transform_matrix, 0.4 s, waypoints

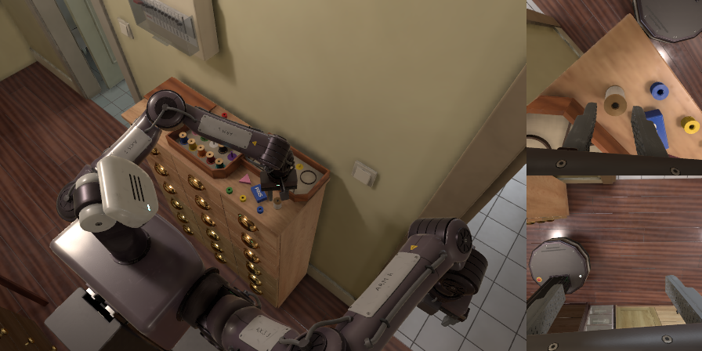R 349 -530 279, 0 0 -100, 0 -100 0, 110. L 497 -56 66, 0 0 -100, -65 76 0, 37. Base. Camera -11 -401 1087, 44 35 -83, 59 -80 -2
right matrix: 1.000 0.000 -0.003 0.349 0.000 -1.000 0.003 -0.530 -0.003 -0.003 -1.000 0.279; gripper: 0.110
left matrix: -0.759 -0.651 -0.002 0.497 -0.651 0.759 0.003 -0.056 -0.001 0.003 -1.000 0.066; gripper: 0.037
base: 0.000 0.000 0.000

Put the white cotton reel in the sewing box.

right matrix: 1.000 0.000 -0.002 0.349 0.000 -1.000 0.003 -0.529 -0.002 -0.003 -1.000 0.279
left matrix: -0.759 -0.651 -0.001 0.496 -0.651 0.759 -0.005 -0.055 0.004 -0.004 -1.000 0.031
